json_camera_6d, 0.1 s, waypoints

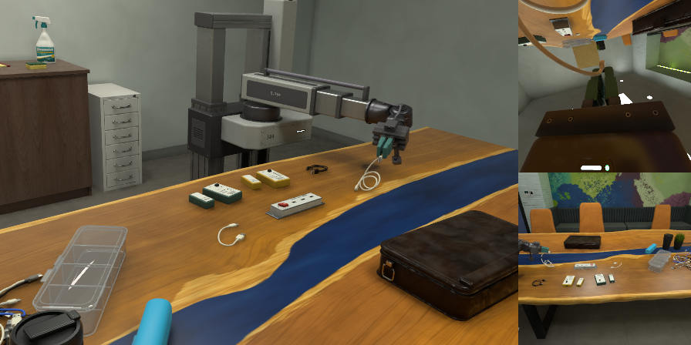R 353 -63 1485, -47 59 -66, 88 21 -43, 6. Base. Camera 545, 6 -94 -33
{"arm": {"position": [0.353, -0.063, 1.485], "rotation": [0.111, 0.782, 0.614, 0.876, 0.215, -0.432], "gripper": 0.006}, "base": [0.000, 0.000, 0.000]}

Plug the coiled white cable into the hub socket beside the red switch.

{"arm": {"position": [0.354, -0.082, 1.478], "rotation": [0.120, 0.775, 0.621, 0.876, 0.211, -0.433], "gripper": 0.000}, "base": [0.000, 0.000, 0.000]}
